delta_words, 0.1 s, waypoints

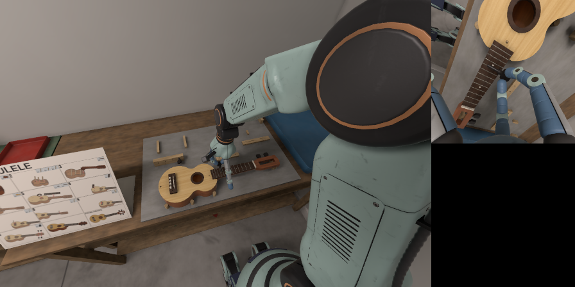R 17 548 353, -9 100 0, -29 -3 96, 82, tips 0 -119 121, 13 5 148, -14 5 148. Base. Camera 667, 0 77 64, 100 0 0

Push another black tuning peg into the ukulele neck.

R right 44 down 1 near 7 tipnear 2 cw 38 tipright 1 close 15t500500499i491498496m509498497 B500500500
